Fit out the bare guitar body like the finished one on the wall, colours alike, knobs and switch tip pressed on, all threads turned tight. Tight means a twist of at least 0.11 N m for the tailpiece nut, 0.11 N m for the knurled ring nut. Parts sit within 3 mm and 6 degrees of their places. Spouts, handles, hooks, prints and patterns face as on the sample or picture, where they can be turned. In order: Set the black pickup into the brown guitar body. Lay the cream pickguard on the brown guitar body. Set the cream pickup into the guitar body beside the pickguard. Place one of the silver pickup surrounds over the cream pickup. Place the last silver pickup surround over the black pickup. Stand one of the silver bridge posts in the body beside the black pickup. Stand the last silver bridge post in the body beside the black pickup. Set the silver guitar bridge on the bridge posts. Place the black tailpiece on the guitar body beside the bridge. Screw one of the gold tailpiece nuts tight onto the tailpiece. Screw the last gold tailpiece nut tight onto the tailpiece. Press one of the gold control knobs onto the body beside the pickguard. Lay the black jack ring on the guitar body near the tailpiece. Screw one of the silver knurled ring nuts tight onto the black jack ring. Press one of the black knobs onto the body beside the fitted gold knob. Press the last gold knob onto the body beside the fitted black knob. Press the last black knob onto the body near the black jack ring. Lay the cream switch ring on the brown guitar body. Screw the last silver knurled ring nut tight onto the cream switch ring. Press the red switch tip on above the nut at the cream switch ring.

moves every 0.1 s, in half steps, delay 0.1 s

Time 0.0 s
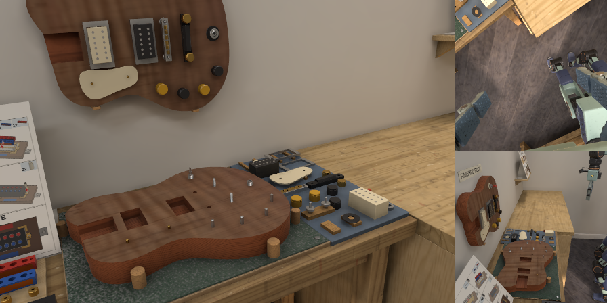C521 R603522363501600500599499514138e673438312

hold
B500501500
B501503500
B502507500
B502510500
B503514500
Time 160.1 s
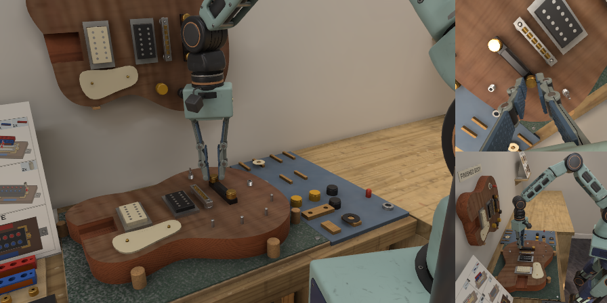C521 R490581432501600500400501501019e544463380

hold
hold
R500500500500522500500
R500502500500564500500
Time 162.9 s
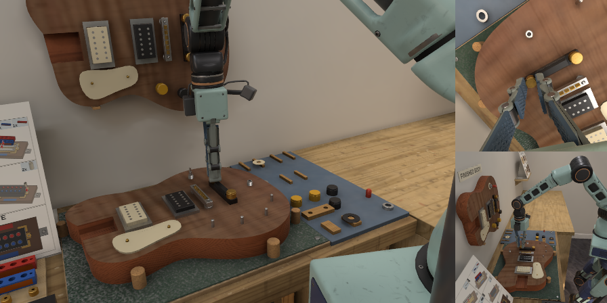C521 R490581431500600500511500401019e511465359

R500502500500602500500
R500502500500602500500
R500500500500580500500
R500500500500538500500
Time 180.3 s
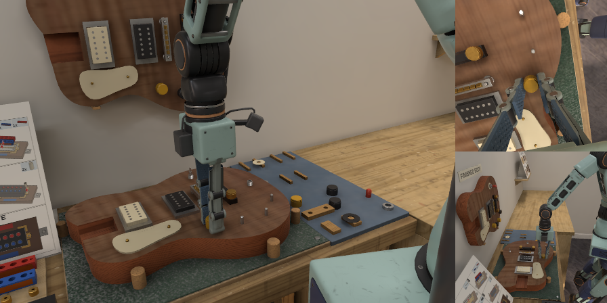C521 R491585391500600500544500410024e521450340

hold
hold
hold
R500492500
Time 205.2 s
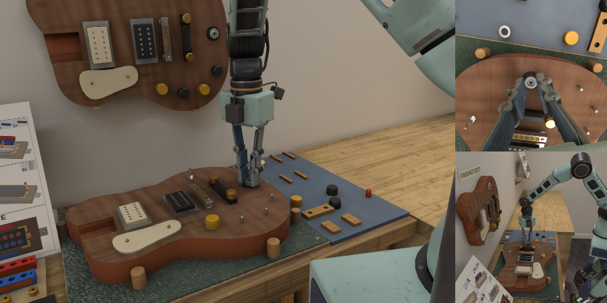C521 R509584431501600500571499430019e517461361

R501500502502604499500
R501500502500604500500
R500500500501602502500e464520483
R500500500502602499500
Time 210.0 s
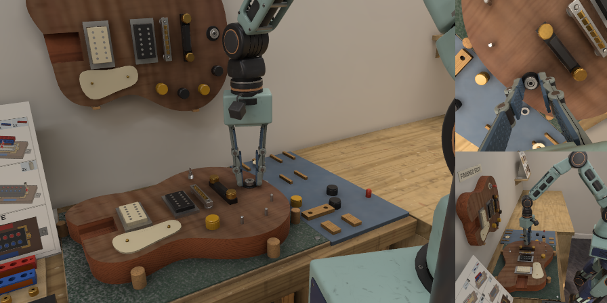C521 R509584431500600500400500500027e548458376

hold
hold
hold
hold
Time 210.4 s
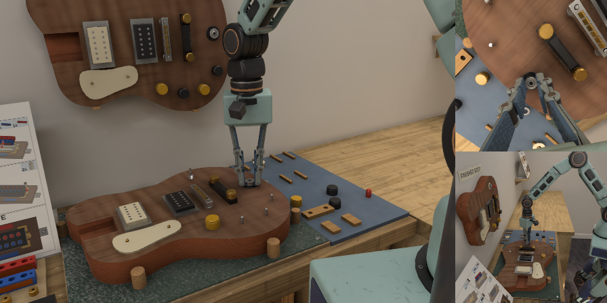C521 R510584431501600500400501500019e548458376

R500500500500508500500
R500500500500544500500
R500500500500582500500
R500500500500598500500
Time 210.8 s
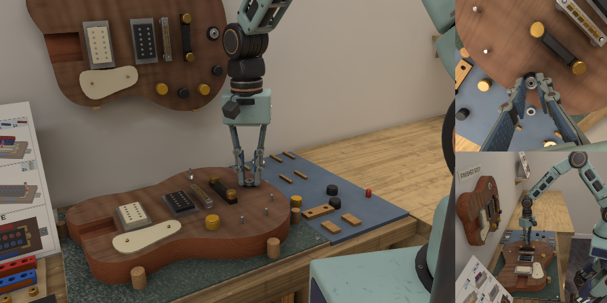C521 R510584431501600500403501523019e546457375

R500500500500602500500
R500500500500600500500e467498484
R500500500500602500500
R500500500500602500500
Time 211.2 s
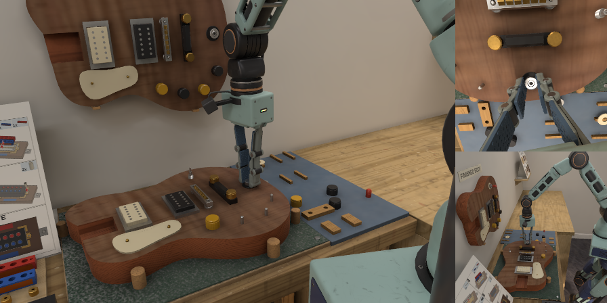C521 R509584431501600500446500584019e541457372

R500500500500602500500
R500500500500602500500
R500500500500600500500
R500500500500600500500
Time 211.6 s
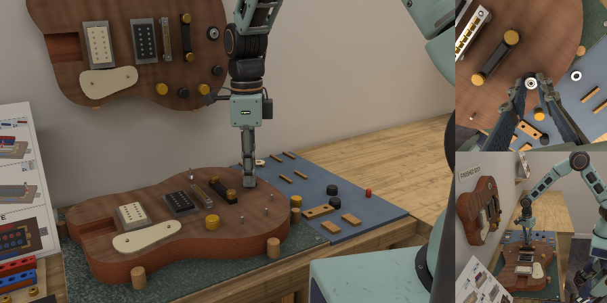C521 R509584431501600500520500598019e535457369

R500500500500604500500
R500500500500602500500e466504482
R500500500500602500500
R500500500500600500500
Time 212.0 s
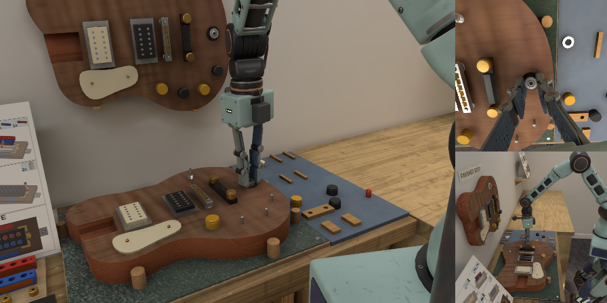C521 R509584431500600500583500555019e528458366

R500500500500600500500
R500500500500600500500
R500500500500600500500
R500500500502602499500
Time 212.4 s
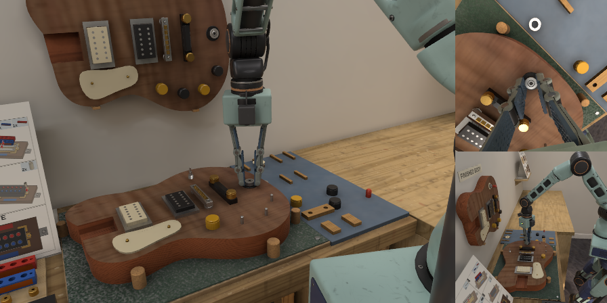C521 R509584431500600500598500482019e522460364

R500500500502600499500e463514481
R500500500500602500500
R500500500500602500500
R500500500500602500500
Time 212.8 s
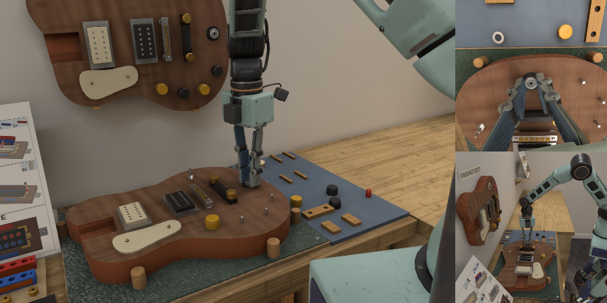C521 R509584431501600500558500418019e515462360

R500500500500600500500
R500500500502602499500
R500500500502596499500e464522483
R500500500500558500500
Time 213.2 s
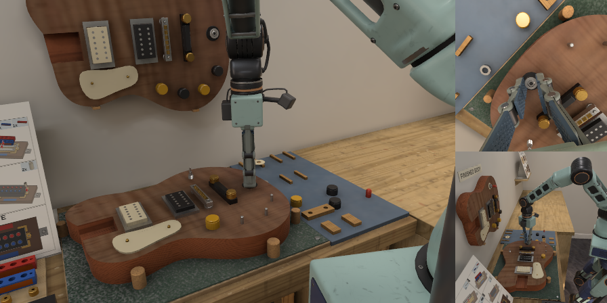C521 R509584431501600500485500401019e509466358

R500500500500520500500
hold
hold
R500500500500500500510
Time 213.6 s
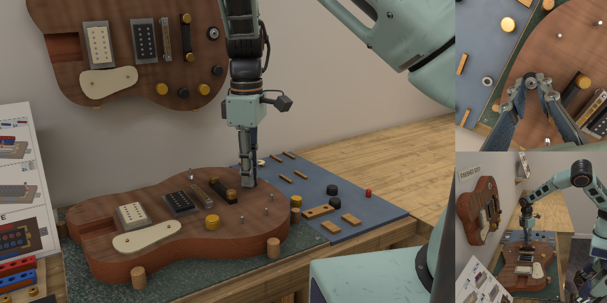C521 R509584431501600500468500405019e506468356

R500500500500500500508
hold
hold
R500500500500492500500
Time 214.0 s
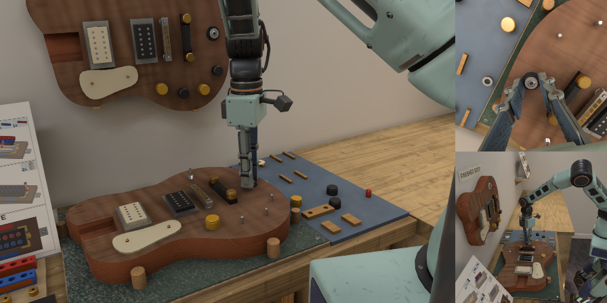C521 R509584431501600500468500405028e506468357

R500500500500458500500
R500500500500420500500
R500500500500402500500
R500500500500398500500
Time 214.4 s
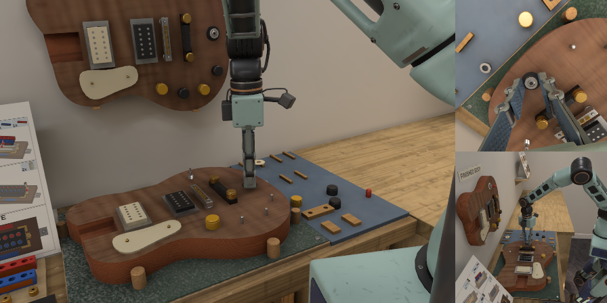C521 R509584431501600500509500400028e509466358

R500500500500400500500e527484511
R500498500500400500500
R500500500500398500500
R500500500500398500500
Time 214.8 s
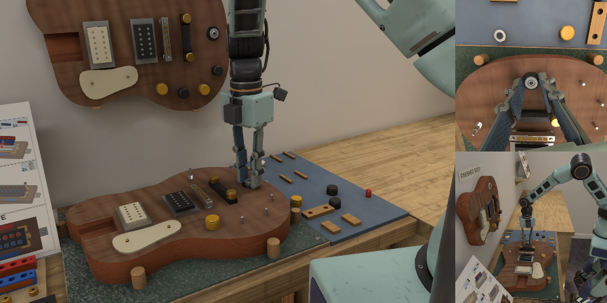C521 R509584431501600500576500435028e516462361

R500500500500400500500
R500500500500402500500
R500500500500400500500
R500500500500398500500e524494510
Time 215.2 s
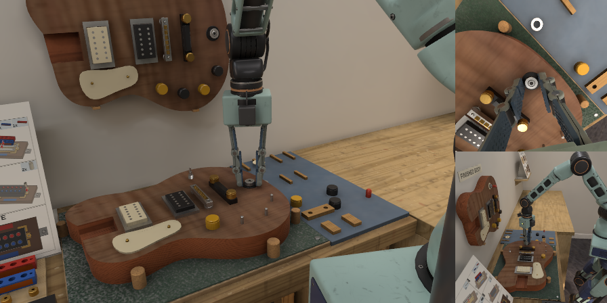C521 R509585431500600500600500505028e523459364

R500498500500398500500
R500500500499400498500
R501500502499400498500
R500500500500398500500
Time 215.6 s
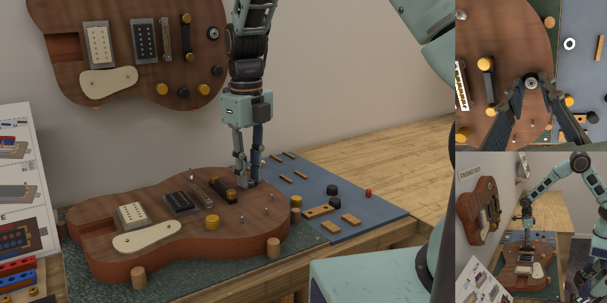C521 R509585431501600500568499573028e529458366

R500500500500398500500
R502500499500400500500
R500500500500398500500
R500500500500400500500
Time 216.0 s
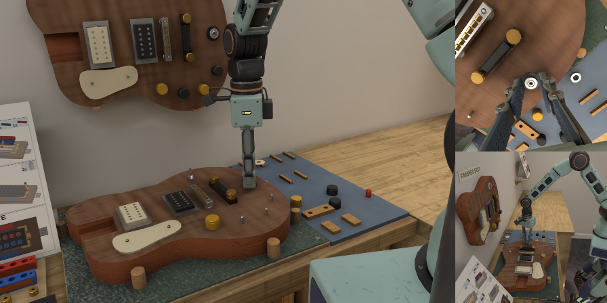C521 R510585431501600500497500600028e535457370

R500500500500400500500e521500510
R500500500500400500500
R499500498500400500500
R500500500500408500500
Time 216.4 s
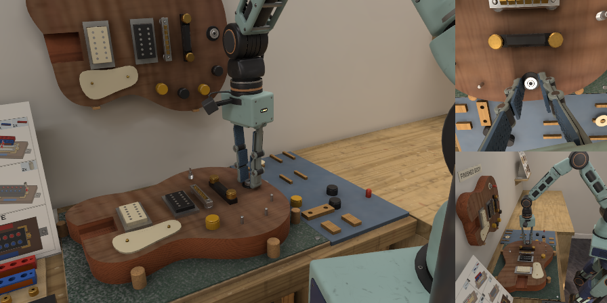C521 R509584431501600500429500570028e541457372

R500500500500442500500
R500500500500480500500
hold
R500502500500502500484
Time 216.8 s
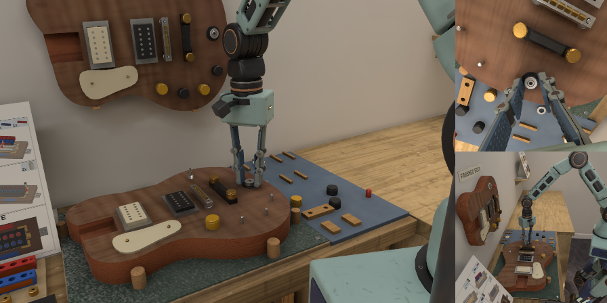C521 R509584431501600500409500541028e544457374

hold
R500500500
hold
hold
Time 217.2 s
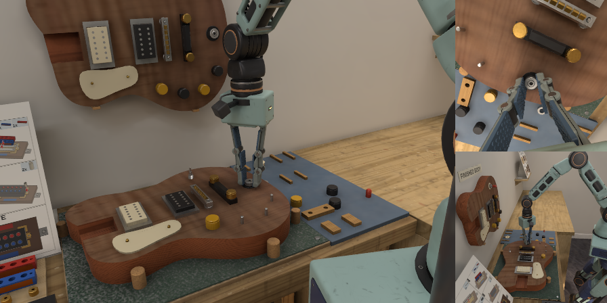C521 R510585431501600500409501542020e544457374

hold
R500498500500506500500
R500500500500542500500
R500500500500582500500
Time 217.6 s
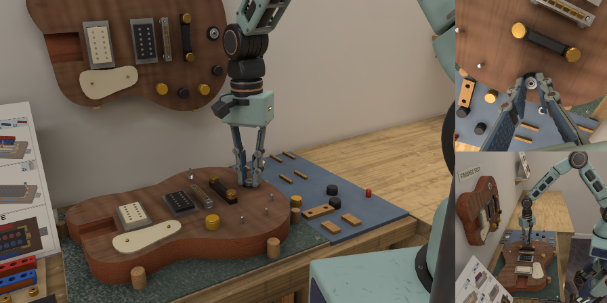C521 R510585431501600500412500547019e544457374

R500500500500598500500
R500500500500602500500
R500500500500602500500e467498484
R500500500500602500500
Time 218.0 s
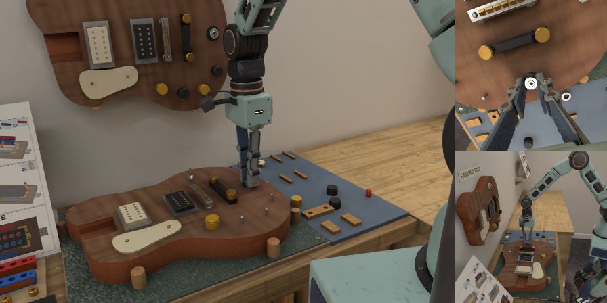C521 R509585431501600500466500594019e539457372

R500500500500604500500
R500500500500602500500
R500500500500600500500
R500500500500602500500
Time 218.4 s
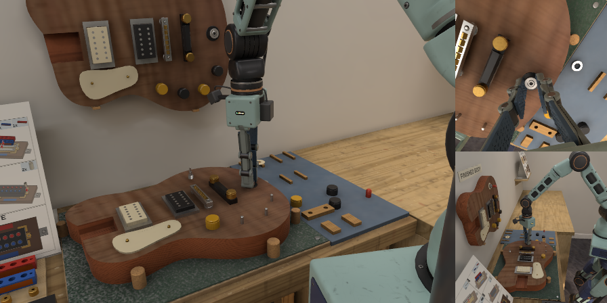C521 R509585431501600500542500591019e533457369

R500500500500604500500
R500500500500600500500e466506482
R500500500500602500500
R500500500500602500500
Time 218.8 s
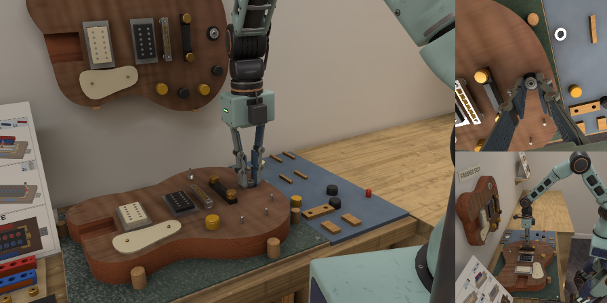C521 R509585431500600500594500535019e526458366

R500500500500602500500
R500500500500600500500
R500500500502602499500
R500500500502604499500
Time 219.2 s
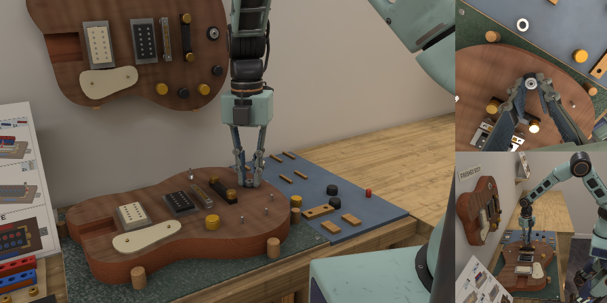C521 R509585431500600500592500461020e520460363

R499500498500606500500
R500500500501606502500e463518484
R500500500501604502500
R500500500500602500500
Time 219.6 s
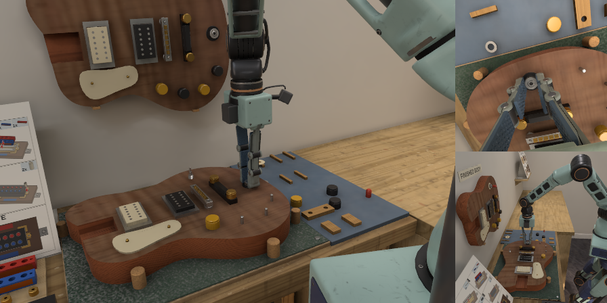C521 R509585431500600500537500407020e513463359

R501500502500604500500
R500500500500596500500
R500500500500562500500
R500500500
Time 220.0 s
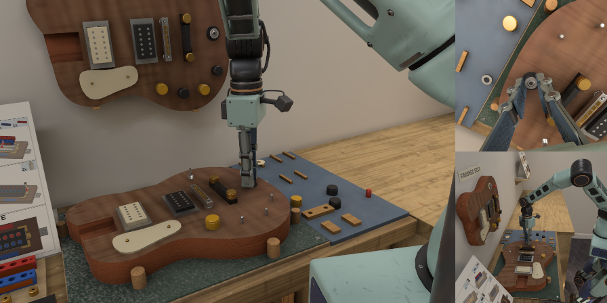C521 R509584431501600500467500406020e506468357

hold
hold
R500500500500544500500
R500500500500580500500e471522486
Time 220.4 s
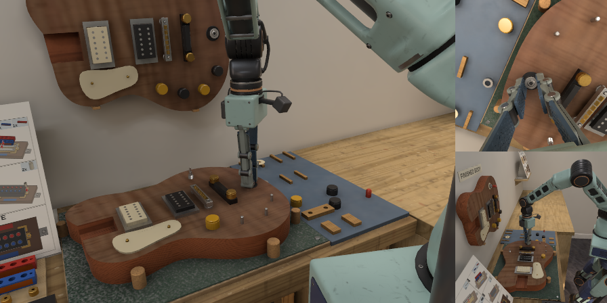C521 R509584431501600500461500408020e506468356

R500500500500560500500
hold
hold
R500500500502502499500
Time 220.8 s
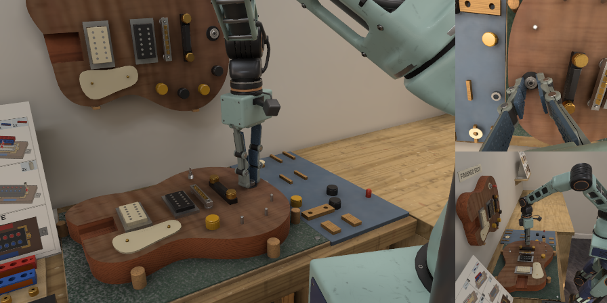C521 R509584431500600500432500427021e502471355

hold
hold
R500500500500500500511
hold
